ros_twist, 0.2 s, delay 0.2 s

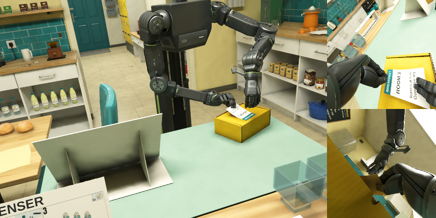R 401 -25 111, 86 -35 -37, 40 3 91, 0, tips 12 36 104, 20 46 105, 5 45 105, -9 36 47, -18 35 43. L 483 -22 140, -15 5 -99, -68 71 14, 0, tips 12 -34 104, 18 -41 105, 3 -40 105, -11 -42 102, -23 -44 92. Base. Camera 1196 -939 636, -77 51 -39, 58 80 -11

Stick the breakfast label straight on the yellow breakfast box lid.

right_twist: {linear: {x: 0.001, y: -0.009, z: -0.001}, angular: {x: 0.00, y: 0.00, z: 0.02}}
right_gripper: {position: 0.000}
right_thumb: {thumb_x: 0.000, thumb_y: 0.000, thumb_z: 0.000}
right_index: {index_x: 0.000, index_y: 0.000, index_z: 0.000}
right_middle: {middle_x: 0.000, middle_y: 0.000, middle_z: 0.000}
right_ring: {ring_x: 0.000, ring_y: 0.000, ring_z: 0.000}
right_little: {little_x: 0.000, little_y: 0.000, little_z: 0.000}
left_twist: {linear: {x: -0.086, y: -0.013, z: -0.087}, angular: {x: 0.00, y: 0.00, z: 0.00}}
left_gripper: {position: 0.000}
left_thumb: {thumb_x: 0.000, thumb_y: 0.000, thumb_z: 0.000}
left_index: {index_x: 0.000, index_y: 0.000, index_z: 0.000}
left_middle: {middle_x: 0.000, middle_y: 0.000, middle_z: 0.000}
left_ring: {ring_x: 0.000, ring_y: 0.000, ring_z: 0.000}
left_little: {little_x: 0.000, little_y: 0.000, little_z: 0.000}
cmd_vel: {linear: {x: 0.000, y: 0.000}, angular: {z: 0.00}}
